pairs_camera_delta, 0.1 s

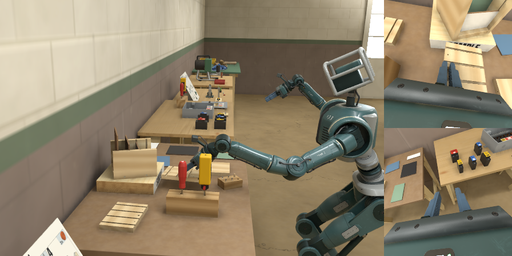R 457 -175 2404, -82 51 26, 15 -25 96, 36. L -36 176 1641, -76 55 35, 27 -23 94, 6. Base. Camera 680, 1 -97 -25

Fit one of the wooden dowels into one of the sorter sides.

R: position x=+0 y=+0 z=+0 | L: position x=+21 y=-7 z=-17 rotation rx=+0.7 ry=-1.0 rz=-0.3 grip=-6 | base forward=+0 left=+0 turn_left=+0.0
